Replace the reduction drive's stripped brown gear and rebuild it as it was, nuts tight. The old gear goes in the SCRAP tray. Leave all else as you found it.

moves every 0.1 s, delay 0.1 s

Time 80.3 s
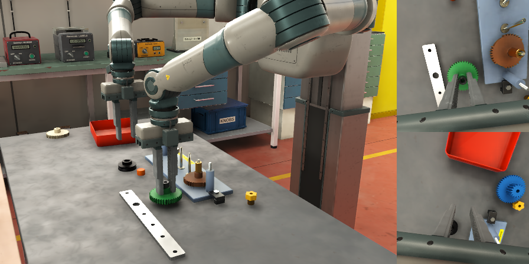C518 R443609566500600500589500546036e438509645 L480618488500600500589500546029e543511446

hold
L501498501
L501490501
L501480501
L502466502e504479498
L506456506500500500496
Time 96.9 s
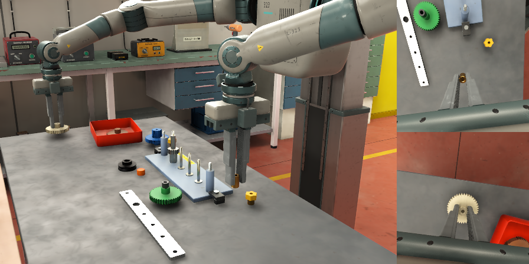C518 R372615618500600500589500546021e440520662 L519597459500600500589500546016e594500430

R542469468
R550480460
R553488458
R555492456
R555494455
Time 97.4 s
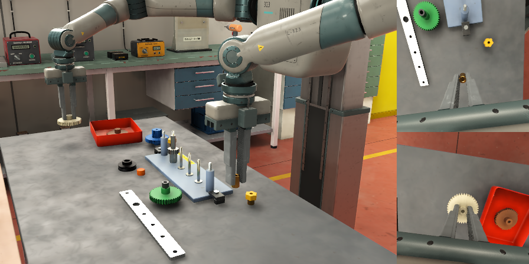C518 R390605604499600500589501546021e441509667 L519597459500600500589500546016e594500430

R556494455
R556495455e496493479
R556494455e496492476
R556494455e496492472
R555494455
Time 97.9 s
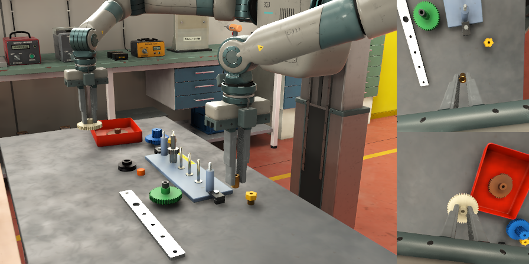C518 R412602585499600500589501546021e440506662 L519597459500600500589500546016e594500430

R555495455
R555494455
R555495456
R555494456
R555495456e500496454
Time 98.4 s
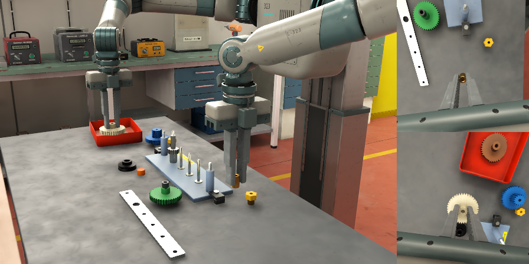C518 R434601566499600500589500546021e439504648 L519597459500600500589500546016e594500430

R555494456e502496450
R555494455e504496448
R555495455e506500447
R555495456e509499445
R555495456
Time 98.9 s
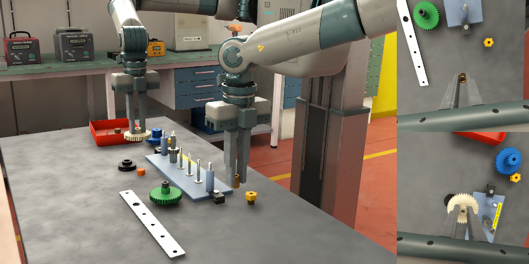C518 R457599548500600500589500546021e439502628 L519597458500600500589500546016e594500430

R555494456
R555494456
R555494456
R555495456
R554495456
